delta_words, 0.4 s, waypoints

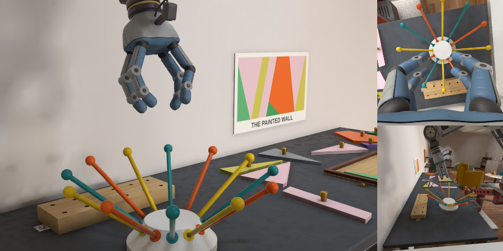R -43 86 698, 20 93 -31, -84 0 -55, 46, tips 18 -31 147, 18 31 147, -18 31 146, -18 -31 147. Base. Camera 326, 0 18 98, 100 0 0

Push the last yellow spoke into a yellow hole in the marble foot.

done
